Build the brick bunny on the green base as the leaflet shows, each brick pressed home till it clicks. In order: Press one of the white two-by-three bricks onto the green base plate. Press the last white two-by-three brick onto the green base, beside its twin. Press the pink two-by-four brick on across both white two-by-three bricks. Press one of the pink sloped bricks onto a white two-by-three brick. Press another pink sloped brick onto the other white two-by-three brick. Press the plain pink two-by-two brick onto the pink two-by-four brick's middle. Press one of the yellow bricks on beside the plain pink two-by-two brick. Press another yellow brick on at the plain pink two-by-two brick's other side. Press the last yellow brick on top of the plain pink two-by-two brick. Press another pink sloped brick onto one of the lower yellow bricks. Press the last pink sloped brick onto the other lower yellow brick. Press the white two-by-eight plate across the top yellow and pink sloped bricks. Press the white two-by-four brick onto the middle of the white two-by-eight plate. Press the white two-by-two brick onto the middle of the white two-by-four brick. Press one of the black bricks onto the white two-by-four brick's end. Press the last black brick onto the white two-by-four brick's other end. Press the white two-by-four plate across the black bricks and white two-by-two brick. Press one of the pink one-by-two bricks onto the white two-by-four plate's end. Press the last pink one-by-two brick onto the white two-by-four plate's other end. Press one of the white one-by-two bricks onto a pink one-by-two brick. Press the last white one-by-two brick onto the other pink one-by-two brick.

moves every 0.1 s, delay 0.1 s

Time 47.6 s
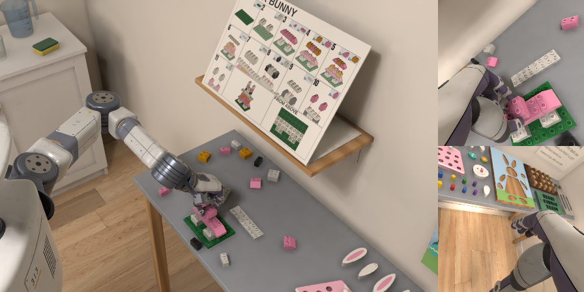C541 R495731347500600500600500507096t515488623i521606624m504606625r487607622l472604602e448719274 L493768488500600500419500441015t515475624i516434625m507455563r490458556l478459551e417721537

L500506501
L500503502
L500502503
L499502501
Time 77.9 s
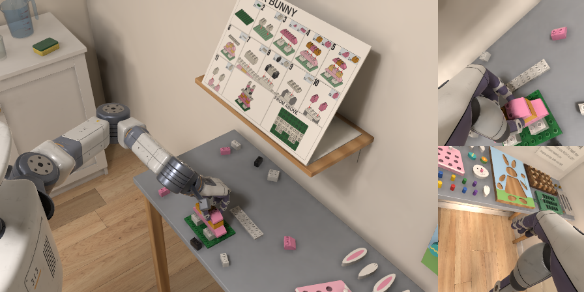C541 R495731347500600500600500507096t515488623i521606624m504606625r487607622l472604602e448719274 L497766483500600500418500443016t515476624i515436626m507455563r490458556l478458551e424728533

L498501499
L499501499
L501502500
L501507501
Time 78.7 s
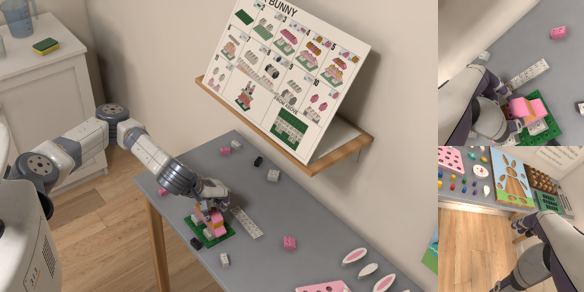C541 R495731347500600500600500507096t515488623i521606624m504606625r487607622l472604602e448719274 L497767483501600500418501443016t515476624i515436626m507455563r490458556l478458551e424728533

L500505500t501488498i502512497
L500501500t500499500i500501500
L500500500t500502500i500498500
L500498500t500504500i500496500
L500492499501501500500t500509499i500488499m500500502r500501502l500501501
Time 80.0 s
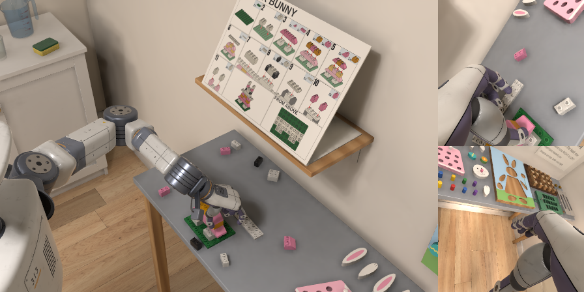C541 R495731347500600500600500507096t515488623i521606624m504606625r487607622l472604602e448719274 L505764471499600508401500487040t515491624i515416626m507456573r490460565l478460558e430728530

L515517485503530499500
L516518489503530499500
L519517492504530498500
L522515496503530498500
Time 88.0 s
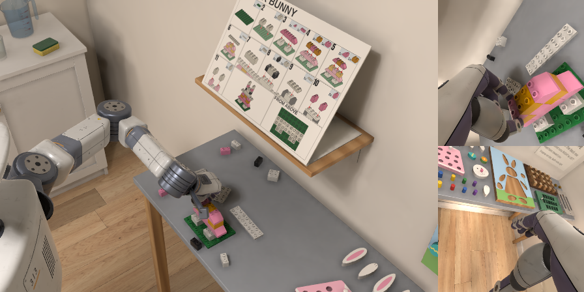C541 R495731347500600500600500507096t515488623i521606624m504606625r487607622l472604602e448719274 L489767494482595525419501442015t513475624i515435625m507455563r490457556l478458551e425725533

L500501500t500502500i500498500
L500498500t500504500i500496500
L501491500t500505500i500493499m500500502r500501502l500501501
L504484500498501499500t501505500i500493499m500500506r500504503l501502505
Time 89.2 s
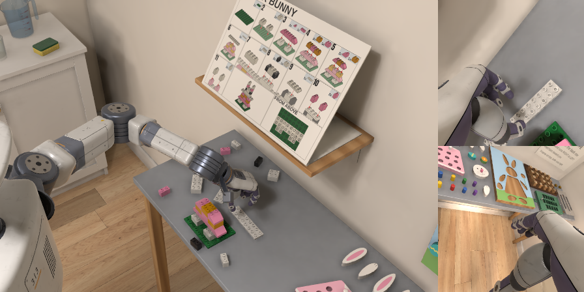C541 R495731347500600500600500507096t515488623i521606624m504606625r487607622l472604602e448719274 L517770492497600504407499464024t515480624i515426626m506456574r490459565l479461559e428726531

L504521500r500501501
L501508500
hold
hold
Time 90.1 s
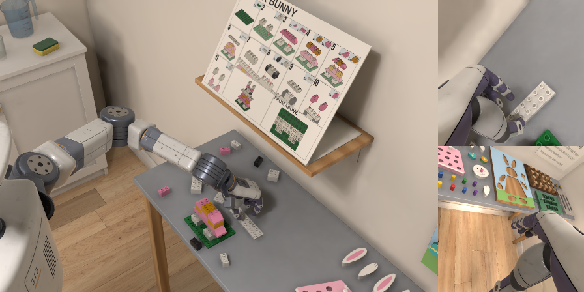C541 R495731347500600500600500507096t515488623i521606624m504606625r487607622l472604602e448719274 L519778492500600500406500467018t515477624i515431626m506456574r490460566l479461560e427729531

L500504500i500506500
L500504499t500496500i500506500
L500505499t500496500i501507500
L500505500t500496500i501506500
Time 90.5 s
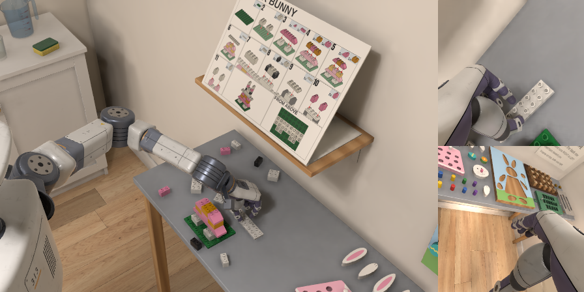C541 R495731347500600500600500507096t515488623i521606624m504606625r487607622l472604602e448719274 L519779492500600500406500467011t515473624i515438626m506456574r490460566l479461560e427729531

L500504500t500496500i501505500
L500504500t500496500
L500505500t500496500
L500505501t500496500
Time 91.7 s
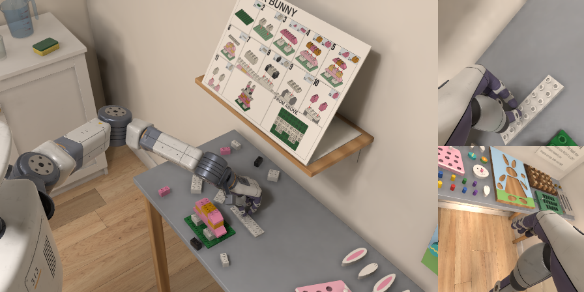C541 R495731347500600500600500507096t515488623i521606624m504606625r487607622l472604602e448719274 L520782499500600500406500467000t515462625i516444625m506456574r490460566l479461560e424729532

L501489500
L500485500
L500489500
hold
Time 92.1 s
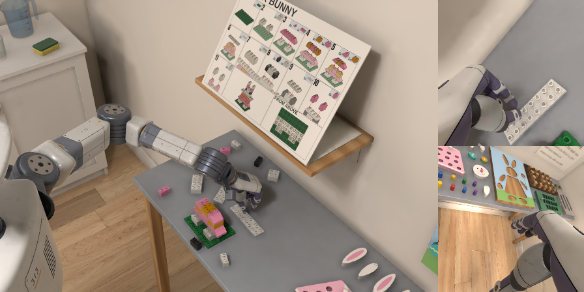C541 R495731347500600500600500507096t515488623i521606624m504606625r487607622l472604602e448719274 L520778499500600500406500467000t515462625i516444625m506456574r490460566l479461560e424728532

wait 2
Lt500502500i499497501
Lt500512502i499485503
Lt500529502i498469502
Lt500540500i498461499
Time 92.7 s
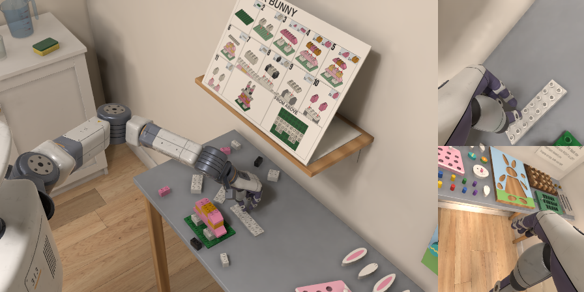C541 R495731347500600500600500507096t515488623i521606624m504606625r487607622l472604602e448719274 L520777499500600500406500467003t515465625i515439627m506456574r490460566l479461560e424728533

Lt501535498i500469497
Lt500524496i501480496
hold
hold
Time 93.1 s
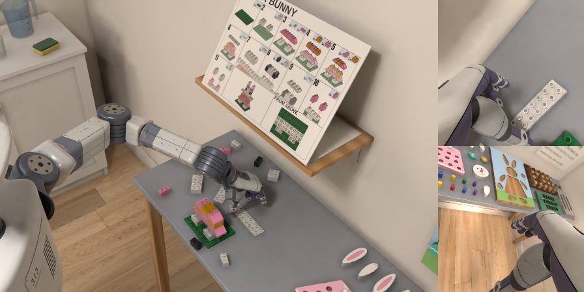C541 R495731347500600500600500507096t515488623i521606624m504606625r487607622l472604602e448719274 L520777499500600500406500467065t515507625i515399625m506456574r490460566l479461560e424728533

hold
L501494501500497500500t500489501i500512501
L502490500500493500500
L501496494500487500500t500487500i500512499
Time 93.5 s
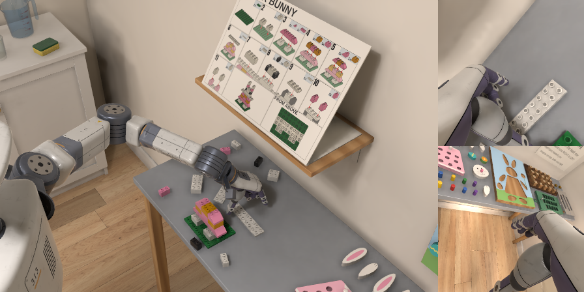C541 R495731347500600500600500507096t515488623i521606624m504606625r487607622l472604602e448719274 L520777499500600500406500466067t515510624i515399625m506456574r490460566l479461560e425728532

L499506489500483500500t500490495i500510489
L497513489500485500500t500489489i501513482
L498513493500490500500t501488484i501511485
L499509496t501490487i501509492
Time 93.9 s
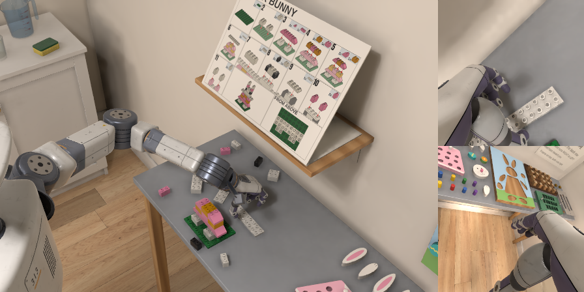C541 R495731347500600500600500507096t515488623i521606624m504606625r487607622l472604602e448719274 L520777496500600500415500447040t515492620i515419616m506456574r490460566l479461560e429731530

L499504499t500492492i500503498
Lt500497497i500503500
Lt500497499i500501500
Lt500497499i500503499m500501499l500500499
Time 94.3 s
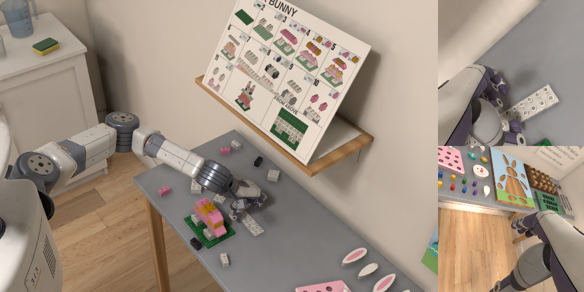C541 R495731347500600500600500507096t515488623i521606624m504606625r487607622l472604602e448719274 L520780495500600500417500444026t516482607i516426608m506456574r490460566l479461560e430732529

L500506500501499501500t500499499i500502499m500501500l501500500e502499499
L500518500t501496499i501505498m500500498r500500498l500499499e502503498
L500522500t501500500i500501500m500500501r499500500l500500501
L500517500t500497500i500503500m500500499r500500499l500500499
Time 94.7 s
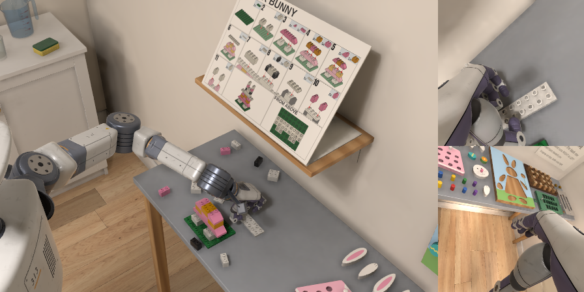C541 R495731347500600500600500507096t515488623i521606624m504606625r487607622l472604602e448719274 L520784495499600501417500444020t516478606i517430606m506456573r490460565l479461559e430732528

L500509500t500501501i499497502m500500501r500500501l500500501
L500506500i500497501
L500504500
Li500499500
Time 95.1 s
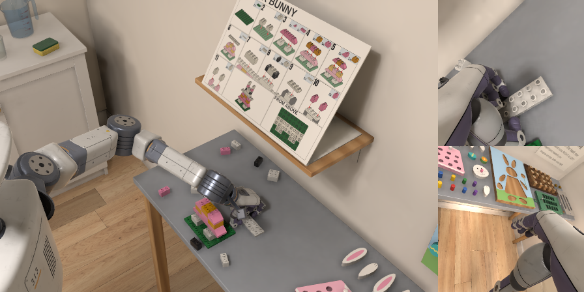C541 R495731347500600500600500507096t515488623i521606624m504606625r487607622l472604602e448719274 L520788495499600501417500444021t517479606i517428608m506456574r490460566l478461560e430734528

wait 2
Lt501488500i501511501
hold
Li501510500
Lt500501498i500501498
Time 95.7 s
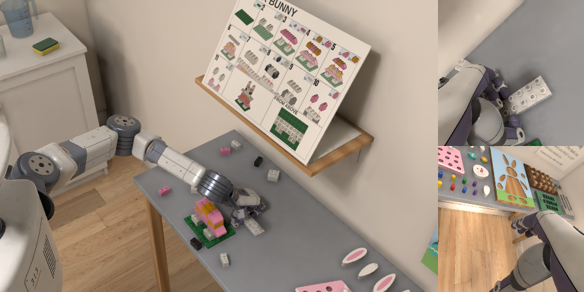C541 R495731347500600500600500507096t515488623i521606624m504606625r487607622l472604602e448719274 L520788495500600501417500444015t517474608i517432609m506456574r490460566l478461560e430734528

Lt500499497i501504497m500500498r500500498l501500498
Lt500495496i501507495m500500497r500500497
L499494500i501506498m500500497l501500497
L499481500t500493498i501508498m500500497r500500497l501500497
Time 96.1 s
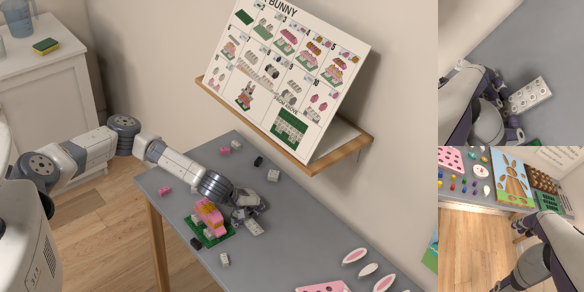C541 R495731347500600500600500507096t515488623i521606624m504606625r487607622l472604602e448719274 L520788495499600501417500444016t517475606i517433607m506456572r490460564l479461558e430734528

L497466500m500500497r500500497
L492456500t501493498m500500497r500500497l500500498
L482454500500499500500m500500497r500500497l500500498
L472458500
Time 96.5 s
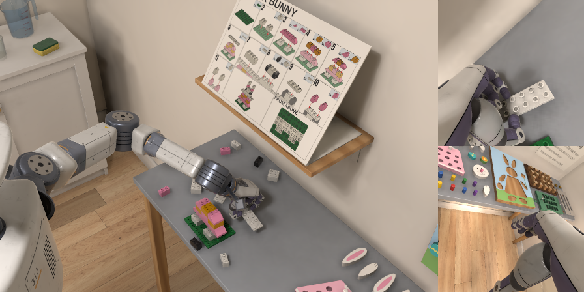C541 R495731347500600500600500507096t515488623i521606624m504606625r487607622l472604602e448719274 L518777495500600501417500444015t517475607i517433608m506456569r490460561l479461555e430731529

L465465497m500500497r500499497l500499498e482480513
L464470493
L463478490499499500500t500493497m500500497l500499498
L464491487
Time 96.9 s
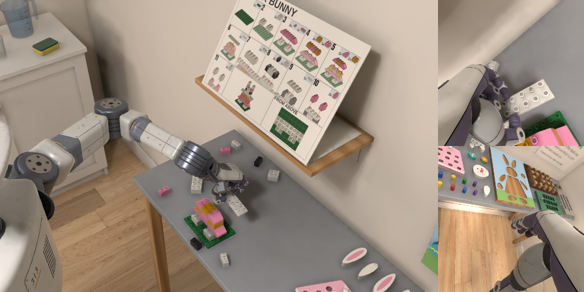C541 R495731348500600500600500507096t515488623i521606624m504606625r487607622l472604602e448719274 L505761493500600501418500443015t517475607i517433608m506456565r490459558l479460553e423723534

L470503489m500499498r499499499l500499499
L482511493
L493511498500500501500
L499507499r500498499l500499499
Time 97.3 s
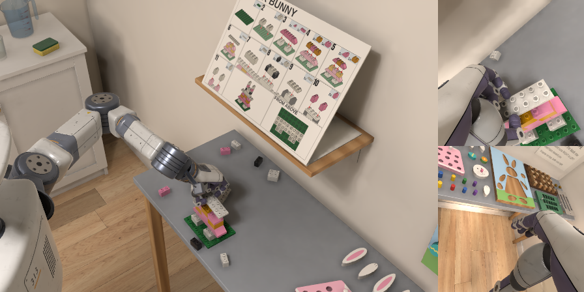C541 R495731347500600500600500507096t515488623i521606624m504606625r487607622l472604602e448719274 L493760489501600500418500442016t517475607i517433608m506455563r490459557l478459552e417721536

L500502500
hold
hold
L500506499499501501500
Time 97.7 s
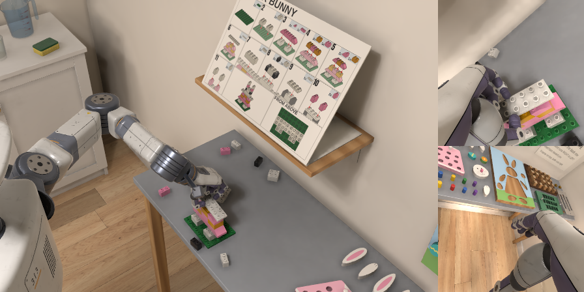C541 R495731347500600500600500507096t515488623i521606624m504606625r487607622l472604602e448719274 L493762489500600500418500442016t517475607i517433608m506455563r490457556l478458551e417722537

L500512499498501502500
L500513500
L500508501500500501500
L500503502
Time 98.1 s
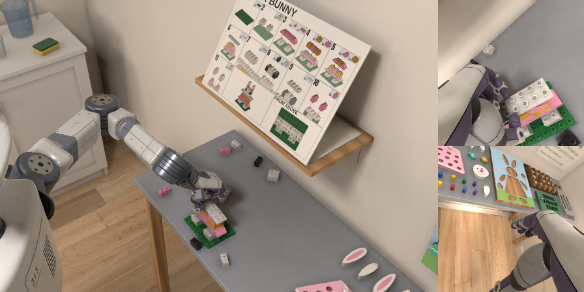C541 R495731347500600500600500507096t515488623i521606624m504606625r487607622l472604602e448719274 L493766488498600498418497443016t517475607i517433608m506455563r490457556l478458551e416723537

L500501502
L499501501
L498501499
L500501498
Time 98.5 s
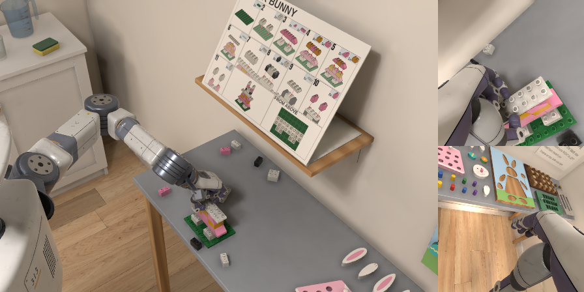C541 R495731347500600500600500507096t515488623i521606624m504606625r487607622l472604602e448719274 L492766489498600499418497443016t517475607i517433608m506455563r490457556l478458551e416723537

L502502498
L502502500
L500502501
L500506501
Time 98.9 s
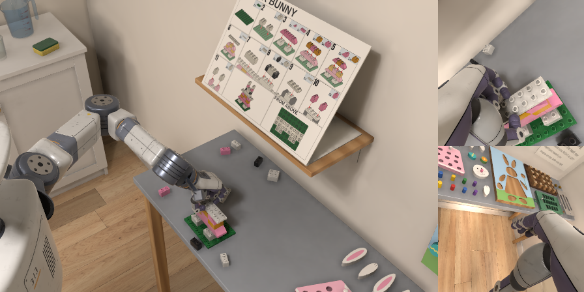C541 R495731347500600500600500507096t515488623i521606624m504606625r487607622l472604602e448719274 L493766488498600499418497443016t517475607i517433608m506455563r490457556l478458551e416723536

L500509501
hold
L500507501
hold
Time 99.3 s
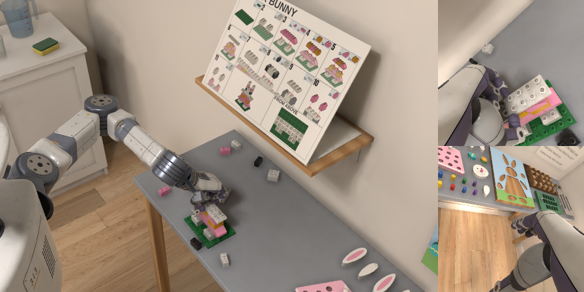C541 R495731347500600500600500507096t515488623i521606624m504606625r487607622l472604602e448719274 L492767488498600499418497443015t517475606i517433608m506455563r490457556l478458551e416723536

hold
L501502501t500496499i501506498
L501500501t500499500i500502500
L501499500t500501500i500499500
L500498500t500504501i500497500
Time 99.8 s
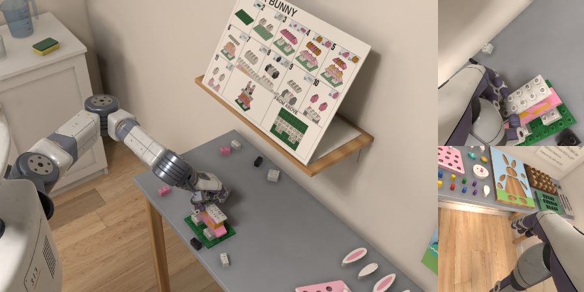C541 R495731347500600500600500507096t515488623i521606624m504606625r487607622l472604602e448719274 L493767489498600498418497443016t518475607i517433607m506455563r490457556l478458551e416723536

L500494500t499506500i499495500
L500490500t499506500i499493500m500501505r500502504l501502503
L500491500t499502499i499496500m500502507r500501503l501503505
L499495500m500502508r500502507l501502506
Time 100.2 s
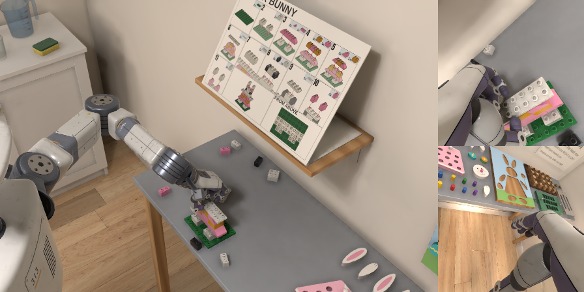C541 R495731347500600500600500507096t515488623i521606624m504606625r487607622l472604602e448719274 L493765489498600499418497443024t517480607i517428608m506456564r490457557l478458551e416723536

Lm500500506r500500504
Lm500499504r500500504l500500504
Lm500499503r500500502l500500502
Lr500500502l500500502
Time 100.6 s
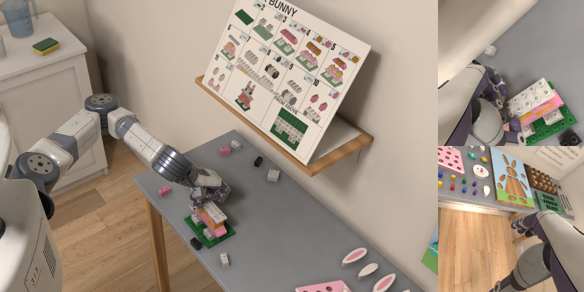C541 R495731347500600500600500507096t515488623i521606624m504606625r487607622l472604602e448719274 L492763489497600499418497443024t516480606i516426608m506457572r490459563l479460557e416722537

hold
Lt501489500i501512500r500501502
hold
Li502512500
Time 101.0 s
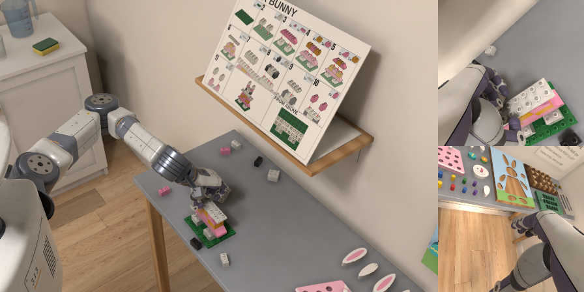C541 R495731347500600500600500507096t515488623i521606624m504606625r487607622l472604602e448719274 L492763489498600499418497443016t517475606i517432608m506456574r490459565l478461559e416722537

Lt501494500
Lt500496500i500504500
Li500501499
Lt499504499i500503498m500500499r500500499
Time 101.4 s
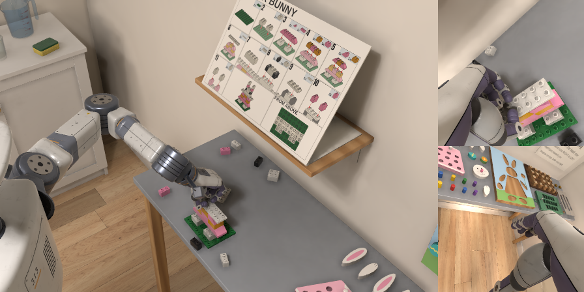C541 R495731347500600500600500507096t515488623i521606624m504606625r487607622l472604602e448719274 L492763489498600499418497443003t518467606i518440608m506457574r490460566l478461559e416722537

Lt500502500i500501500m500500501r500500501
Lt500501500i500501500m500500501r499500500
Lt501496499i501502499m500500499r500500499l501500499
Lt500497500i500499500m500499500r500500499l501500500
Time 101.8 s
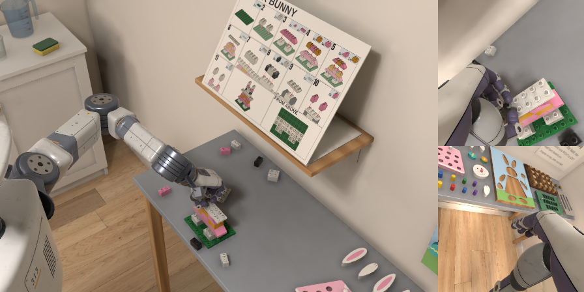C541 R495731347500600500600500507096t515488623i521606624m504606625r487607622l472604602e448719274 L492763489498600499418497443004t517468606i518441607m506457574r490460566l478460559e416722537

Lt500499500i500501500m500500499
L500503500t500499501i499499501m500500501r500500501
L500507500t500499500i500502500m500501500r500500501
L500514500t500499500i500499500m500500501
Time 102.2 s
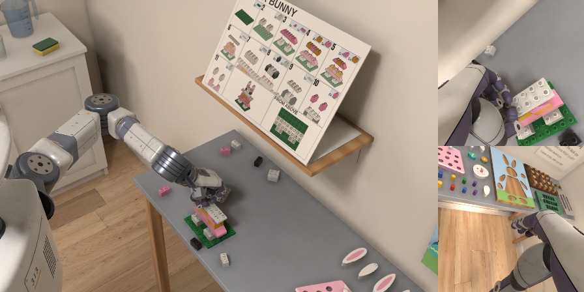C541 R495731347500600500600500507096t515488623i521606624m504606625r487607622l472604602e448719274 L492764489498600499418497443002t518466606i518442607m506457574r490460566l479461559e416722537

L499521499i500498501
L499524499i499497503
L499522499i499499503
Lt500498501i500502502m500500498r500500498l500500498
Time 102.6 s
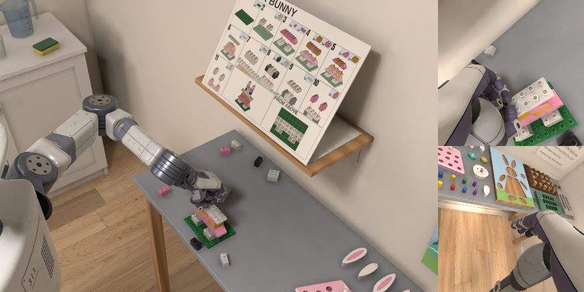C541 R494730347500600500600500507096t515488623i521606624m504606625r487607622l472604602e448719274 L493766489501600499418500443000t518464603i519442604m506456575r490460566l479461559e416723537

Lt500496500i500504501m500500497r500500497
Lt500495500m500500497l500500497
L499517499t500496501i500504502m500500498r500500498
L499508499t500499502i500502503l501500500
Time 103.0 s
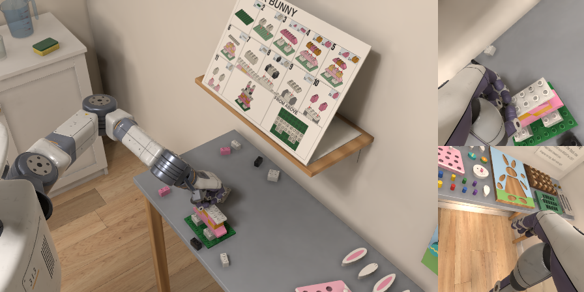C541 R494731347500600500600500507096t515488623i521606624m504606625r487607622l472604602e448719274 L493766489501600498418500442000t518463602i519443603m507456572r490460563l479460557e415723537

L499496498t499503503i499498504m500500502r500500502l500500502
L499483498t499508504i499494505e505492500
L499472499i499493504
L499478500i499496501m500500502r500500502l500500501
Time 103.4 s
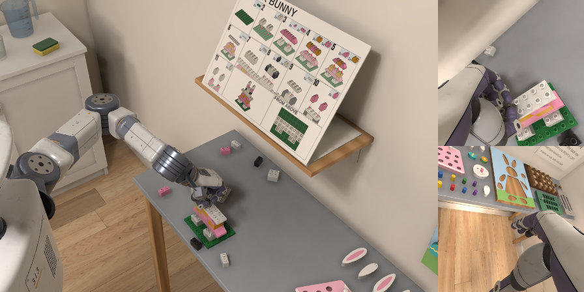C541 R495731348500600500600500507096t515488623i521606624m504606625r487607622l472604602e448719274 L493762489498600498418497443003t518466606i518440607m507456573r490460565l479460558e416722537

Lr500500501
hold
hold
L500500500
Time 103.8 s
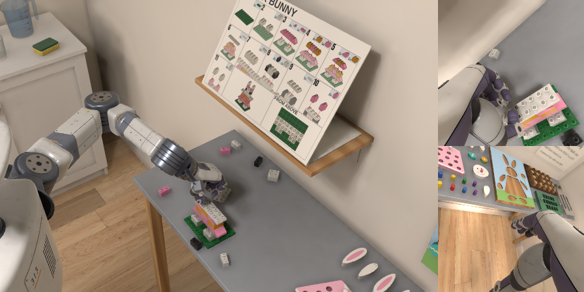C541 R495731347500600500600500507096t515488623i521606624m504606625r487607622l472604602e448719274 L492758489497600499418497443007t518469606i518437608m507457575r490460566l478460559e417720537

Lt500501501i500499502
Lt500507509i498491511
Lt501522517i497475517
Lt501534516i498466514
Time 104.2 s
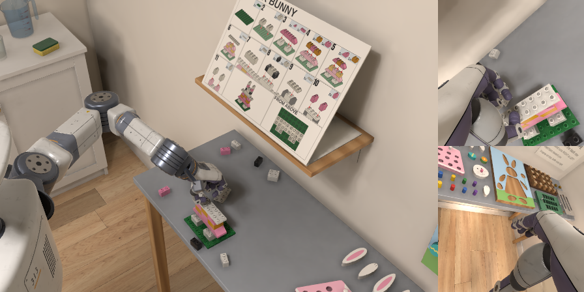C541 R495731347500600500600500507096t515488623i521606624m504606625r487607622l472604602e448719274 L492758489498600499418497443014t518473612i516431616m507457575r490460566l478460559e417720537

Lt499533508i500472505
Lt497523500
Lt497511498i501493498
hold
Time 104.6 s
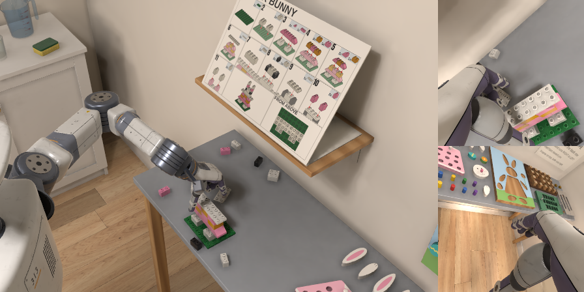C541 R495731347500600500600500507096t515488623i521606624m504606625r487607622l472604602e448719274 L492758489498600499418497443066t517510624i515401626m507457575r490460566l478460559e417720537

Li500494498
L498501504500502500500t499488501i499512501
L496502512500506500500t499489501i499511501
L492508524500512500500t500485501i500514501
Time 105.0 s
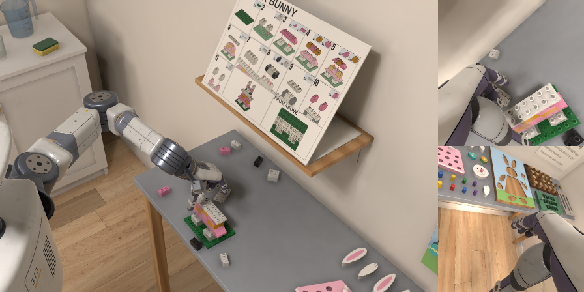C541 R495731347500600500600500507096t515488623i521606624m504606625r487607622l472604602e448719274 L492758490497600499417497445061t515506624i515403625m507457575r490460566l478460559e416720537

L488516538500519499500t500488500i500510500
L485521549500524499500t500496500i500504500m500500499
L486519554500527499500t500492500i500508500m500500497r500499498l501500499
L488517554500527498500t500498500i500501500m499500500r500499500l500500501
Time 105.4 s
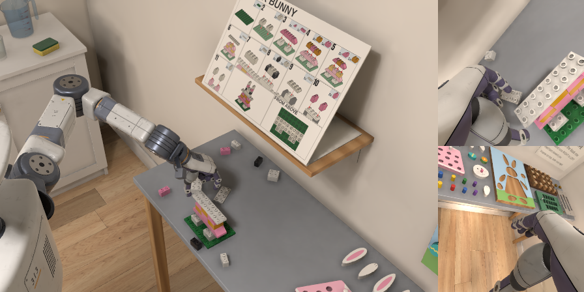C541 R495731348500600500600500507096t515488623i521606624m504606625r487607622l472604602e448719274 L487765506497600500405497470044t515494624i515413626m507456574r490460566l478460559e396710541

L489519553499525498500t500493500i500506500m500500499r500500499l501500500
L491520546500519498500t500499500i500502500m500500501r500500501l500500501
L495519533500512498500i500499500m500500501
L498515517500507499500t500502500r500500501
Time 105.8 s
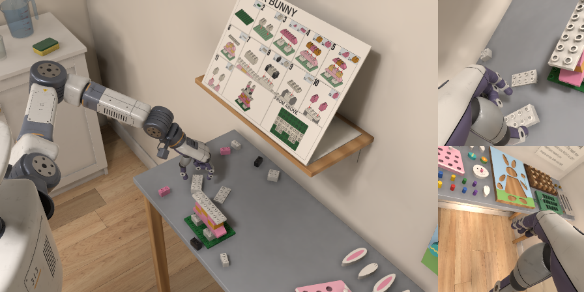C541 R495731347500600500600500507096t515488623i521606624m504606625r487607622l472604602e448719274 L482773526499600500400499501037t515489625i515419626m506456573r490460566l479460559e382698540

L499507506
hold
hold
L500500500
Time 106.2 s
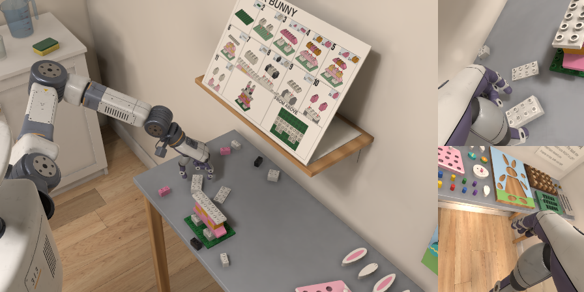C541 R495731347500600500600500507096t515488623i521606624m504606625r487607622l472604602e448719274 L482775528500600500400500505040t515491625i515416626m506457574r490460566l479461560e382698540

L500502500t500494500i500505500
L501511500t500488500i500511500
L501519500501500500500i500512500
L500518500t500490500i500512500
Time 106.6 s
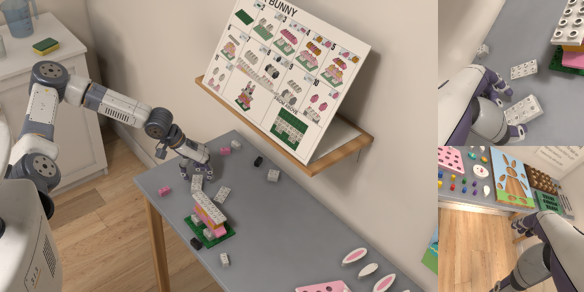C541 R495731347500600500600500507096t515488623i521606624m504606625r487607622l472604602e448719274 L482778529500600500400500505029t515483625i515423626m506457574r490460566l479461560e382699540

L500511500t500491500i500513500
Lt500490500i501513500
L500501500i500502500
Lt501493498i501509497m500500499r500500499l500500499
